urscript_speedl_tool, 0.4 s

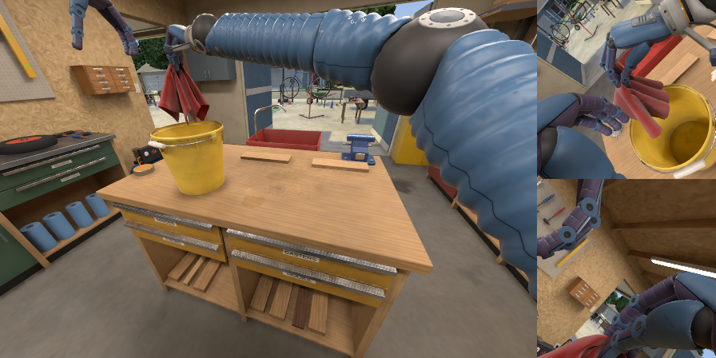R -323 -56 744, -57 59 57, -41 -81 42, 3, tips 15 24 144, 23 42 143, 5 42 143, -10 42 138. L -412 -82 576, 0 100 0, -32 0 -95, 116, tips 15 27 139, 23 -111 142, 6 -111 142, -11 -112 137. Camera 1314, -2 49 87, 100 4 0

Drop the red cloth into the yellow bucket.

speedl(in_tool([0.002, 0.000, -0.003, 0.00, 0.00, 0.00]), a=5) # right
rq_move(255) # right
set_thumb([0.000, 0.000, 0.000]) # right
set_index([0.000, 0.000, 0.000]) # right
set_middle([0.000, 0.000, 0.000]) # right
set_ring([0.000, 0.000, 0.000]) # right
speedl(in_tool([0.002, 0.003, -0.002, 0.00, 0.00, 0.00]), a=5) # left
rq_move(0) # left
set_thumb([0.000, 0.000, 0.000]) # left
set_index([0.000, 0.000, 0.000]) # left
set_middle([0.000, 0.000, 0.000]) # left
set_ring([0.000, 0.000, 0.000]) # left
